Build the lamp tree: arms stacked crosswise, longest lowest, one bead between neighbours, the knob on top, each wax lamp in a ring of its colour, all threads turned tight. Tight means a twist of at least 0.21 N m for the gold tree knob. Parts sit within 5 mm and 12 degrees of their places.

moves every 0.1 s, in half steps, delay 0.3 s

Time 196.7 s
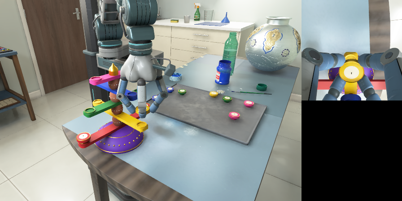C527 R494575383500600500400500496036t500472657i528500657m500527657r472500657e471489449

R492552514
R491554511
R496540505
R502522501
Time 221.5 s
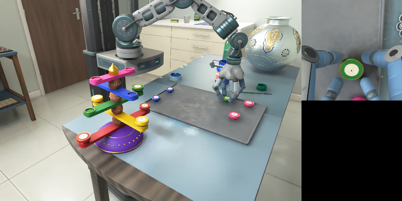C527 R592608473500600500600500507052t500464657i536500657m500535658r465500657e534502483

hold
Rt500505500m500495500r505500500
Rt500505500i496500500m500495500r505500500
Rt500505500i496500500m500495500r505500500
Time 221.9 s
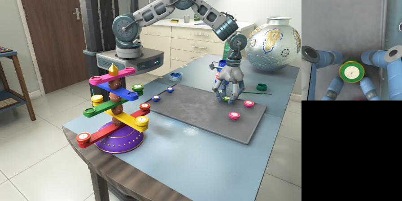C527 R592610473500600500600500507048t500467657i534500657m500533658r467500657e534502483

Rt500505500m500495500r505500500
Rt500500499i496500501m500500499r499500500
Rt500503498i497500499m500495498r504500498
Rt500506497i493500497m500490496r509500496
Rt500508497i491500495m500487495r512500495
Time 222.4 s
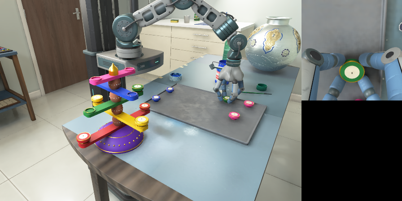C527 R592610473500600500600500507038t500472658i530500657m500529658r472500658e534502483

Rt500506498i493500497m500490496r509500497
hold
hold
R499468497
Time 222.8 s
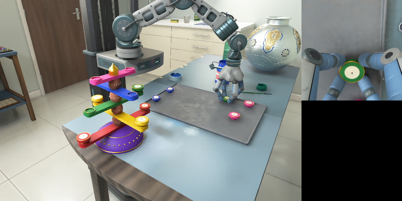C527 R592610473500600500600500507037t500472657i529500657m500528658r472500657e534502483

R493436491
R474418463
R453420435
R438430414499502502500t500507498i491500497m500489496r511500496e436464467
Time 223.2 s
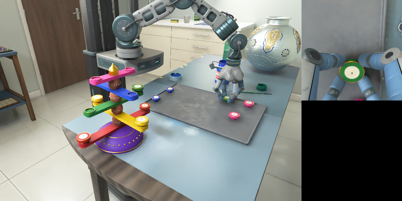C527 R592610473500600500600500507037t500472657i528500657m500528657r472500657e533501483

R431442411t500508497i490500496m500487495r512500495e436470467
R427450409r513500495e434478466
R426454407i489500496
R421456407500502500500
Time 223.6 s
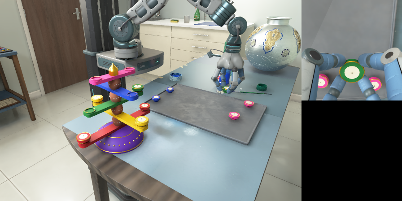C527 R583592461501600499600500507036t500472657i528500657m500528657r473500657e522492478

R421460409
R418462410
R415464411
R415466413
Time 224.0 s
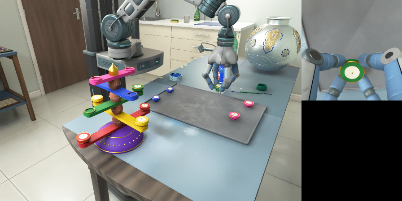C527 R569583444501600499600500506036t500473657i528500657m500528657r473500657e508487471

R412466414500502500500
R409468417e449502472
R406468418
R405470422499502502500
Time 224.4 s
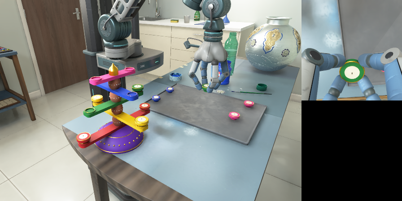C527 R549574423501600500600499506036t500473657i528500657m500528657r473500657e496483465

R404472424
R400474427
R397474430
R393474434500502500500
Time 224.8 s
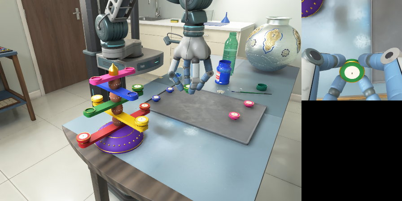C527 R529567405501600500600499505036t500473657i528500657m500528657r473500657e485483460

R393476439e452514474
R389478444e450516475
R385478448e452514476
R382480456500502500500e450512479
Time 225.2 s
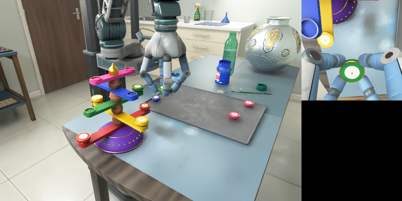C527 R508561391501600500600499504036t500473657i528500657m500528657r473500657e476484455

R381486464e447514482
R375490477499502502500
R376496492
R389512517500502500500
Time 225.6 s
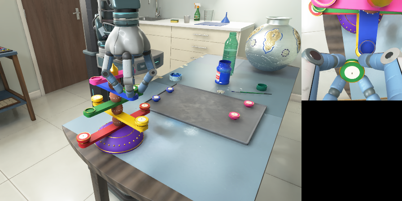C527 R486557381501600500600499504036t500473657i528500657m500528657r473500657e465487449

R409528538
R451534547
R494532541
R512520522499500502500
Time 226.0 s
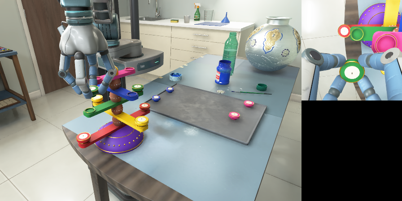C527 R458557378501600500600499502036t500473657i528500657m500528657r473500657e453488450

hold
hold
hold
hold
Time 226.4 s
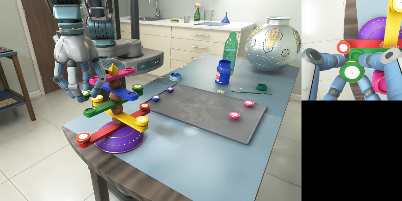C527 R452563386501600500600499502036t500473657i528500657m500528657r473500657e448484456

R506526507
R512552513
R511554511
R505538504
